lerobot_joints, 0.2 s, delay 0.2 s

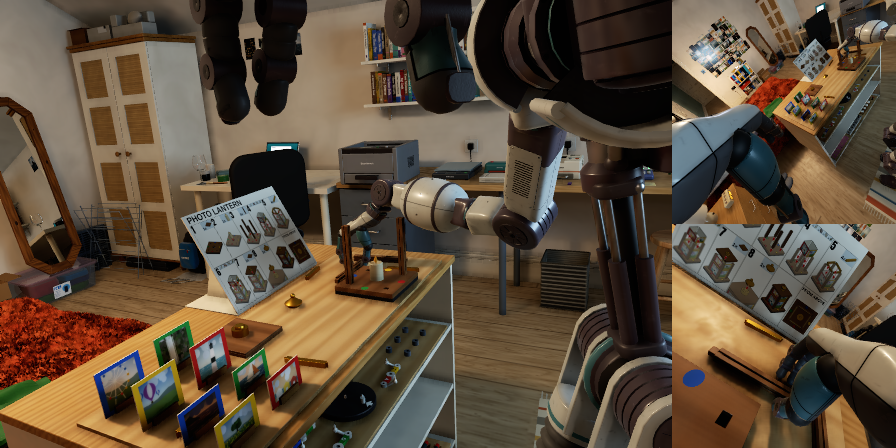R joints 0 36 40 79 46 -61 -22, 430 -826 31, 0 -1 -100, 94 -34 1, 32, tips 21 31 153, 34 84 154, 9 84 154. L joints 89 127 -56 135 132 -72 -32, 246 454 572, 0 0 -100, -71 70 0, 119, tips 22 14 152, 30 -130 154, 6 -130 154. Torso joints 559. Base. Camera 202 705 568, 17 -95 -25, -98 -16 -8
{"right_j1.pos": 0.1, "right_j2.pos": 36.1, "right_j3.pos": 40.2, "right_j4.pos": 78.8, "right_j5.pos": 46.2, "right_j6.pos": -60.6, "right_j7.pos": -22.2, "right_grip.pos": 27, "right_thumb_x.pos": 21.5, "right_thumb_y.pos": 31.4, "right_thumb_z.pos": 152.9, "right_index_x.pos": 34.2, "right_index_y.pos": 84.1, "right_index_z.pos": 154.2, "right_middle_x.pos": 8.9, "right_middle_y.pos": 84.5, "right_middle_z.pos": 154.5, "left_j1.pos": 89.4, "left_j2.pos": 126.6, "left_j3.pos": -56.2, "left_j4.pos": 135.1, "left_j5.pos": 132.2, "left_j6.pos": -72.1, "left_j7.pos": -32.4, "left_grip.pos": 100, "left_thumb_x.pos": 21.5, "left_thumb_y.pos": 13.7, "left_thumb_z.pos": 151.9, "left_index_x.pos": 29.9, "left_index_y.pos": -129.6, "left_index_z.pos": 153.6, "left_middle_x.pos": 5.8, "left_middle_y.pos": -130.2, "left_middle_z.pos": 154.5, "t1.pos": 559.5, "forward.pos": 0.0, "left.pos": 0.0, "turn_left.pos": 0.0}

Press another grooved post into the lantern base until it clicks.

{"right_j1.pos": 0.1, "right_j2.pos": 36.0, "right_j3.pos": 40.2, "right_j4.pos": 78.8, "right_j5.pos": 46.1, "right_j6.pos": -60.5, "right_j7.pos": -22.2, "right_grip.pos": 21, "right_thumb_x.pos": 21.5, "right_thumb_y.pos": 35.4, "right_thumb_z.pos": 152.9, "right_index_x.pos": 33.2, "right_index_y.pos": 80.1, "right_index_z.pos": 154.2, "right_middle_x.pos": 8.9, "right_middle_y.pos": 79.3, "right_middle_z.pos": 154.5, "left_j1.pos": 89.3, "left_j2.pos": 126.5, "left_j3.pos": -56.1, "left_j4.pos": 135.1, "left_j5.pos": 132.1, "left_j6.pos": -72.1, "left_j7.pos": -32.3, "left_grip.pos": 100, "left_thumb_x.pos": 21.5, "left_thumb_y.pos": 13.7, "left_thumb_z.pos": 151.9, "left_index_x.pos": 29.9, "left_index_y.pos": -129.6, "left_index_z.pos": 153.6, "left_middle_x.pos": 5.8, "left_middle_y.pos": -130.1, "left_middle_z.pos": 154.5, "t1.pos": 559.3, "forward.pos": -0.2, "left.pos": 0.1, "turn_left.pos": 0.0}
